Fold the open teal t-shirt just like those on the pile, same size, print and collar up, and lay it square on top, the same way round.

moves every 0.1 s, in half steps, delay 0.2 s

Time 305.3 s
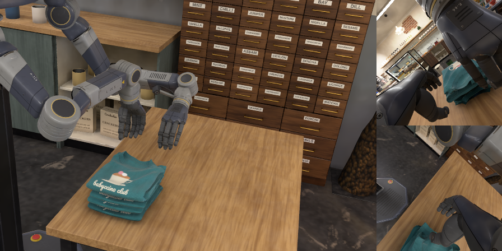C527 R461681573492594467524534591055t514511624i521582625m504582625r488582622l472584609e427633500 L496681564490593464524537590055t515489624i521418625m504418625r487418622l472415610e442656636

R493492476521500496500e456518459 L487490477522502493500
R492494474523500494500 L489492476522500493500
R493496471526500492500 L487494473524500493500
R492498469527500494500 L487496473529500493500
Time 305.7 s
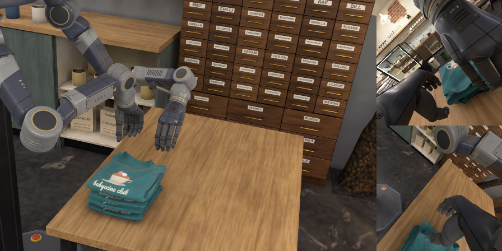C527 R461679569495598482525518595056t514511624i521582625m504582625r488583622l472585609e418637491 L494679560495598480525521594056t515489624i521418625m504418625r487417622l472415610e445654634

R492502467529500493500 L484500469531500492500
R492504467532500491500 L483504468532500491500
R492506467532500491500 L483506471532500491500
R492508469531500492500 L484506472529500490500
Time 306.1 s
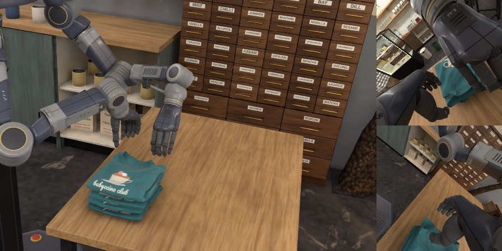C527 R460679563501600505525495597056t514511624i521582625m504582625r488583621l472585609e403645484 L492679554500600502526498597056t515489624i521418625m504418625r487417622l472415610e449650630

R494510477524500493500e443526509 L487508477524500493500
R496510483520500494500e461518509 L492510484520500494500
R497512488514500496500 L493512490516500494500
R496516491511500498500 L494512492511500495500
